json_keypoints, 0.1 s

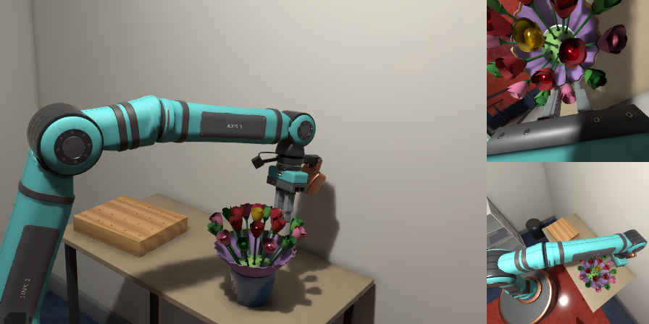R 612 -433 196, -20 -1 -98, 61 78 -14, 25. Base. Camera -539 -761 735, 88 34 -32, 38 -93 6
{"arm": {"points": [636.6, -431.1, 313.1, 598.6, -450.4, 198.6, 626.0, -415.2, 192.5]}, "base": [0.0, 0.0, 0.000]}

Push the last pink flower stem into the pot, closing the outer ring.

{"arm": {"points": [636.8, -431.4, 312.5, 594.6, -456.2, 199.0, 630.5, -410.0, 191.0]}, "base": [-0.1, 0.1, 0.000]}
